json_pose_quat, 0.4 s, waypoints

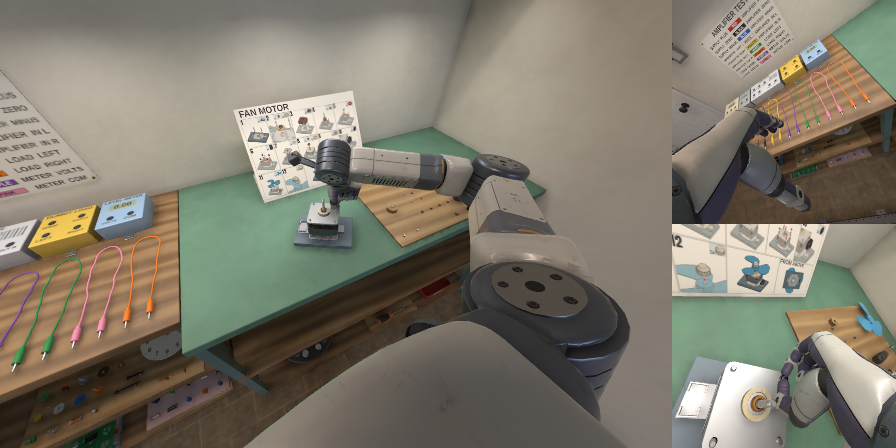R 510 -340 80, 0 11 -99, 52 -85 -9, 0, tips 16 35 106, 19 55 108, 7 45 63, -10 42 56, -22 42 51. L 380 401 304, 0 0 -100, -100 0 0, 96, tips 15 12 123, 21 -106 124, 4 -106 125, -13 -107 122, -28 -104 102. Base. Camera 114 -46 529, 55 -40 -73, -59 -81 0
{"right": {"position": [0.510, -0.340, 0.080], "rotation": [0.051, -0.961, -0.270, -0.013], "gripper": 0.000, "thumb": [0.016, 0.035, 0.106], "index": [0.019, 0.055, 0.108], "middle": [0.007, 0.045, 0.063], "ring": [-0.010, 0.042, 0.056], "little": [-0.022, 0.042, 0.051]}, "left": {"position": [0.380, 0.401, 0.304], "rotation": [0.000, 0.707, -0.707, 0.000], "gripper": 0.096, "thumb": [0.015, 0.012, 0.123], "index": [0.021, -0.106, 0.124], "middle": [0.004, -0.106, 0.125], "ring": [-0.013, -0.107, 0.122], "little": [-0.028, -0.104, 0.102]}, "base": [0.000, 0.000, 0.000]}

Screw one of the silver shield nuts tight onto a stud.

{"right": {"position": [0.512, -0.342, 0.080], "rotation": [0.051, -0.851, -0.523, -0.020], "gripper": 0.006, "thumb": [0.016, 0.031, 0.106], "index": [0.019, 0.059, 0.108], "middle": [0.007, 0.045, 0.064], "ring": [-0.011, 0.042, 0.057], "little": [-0.021, 0.042, 0.051]}, "left": {"position": [0.380, 0.400, 0.304]}}
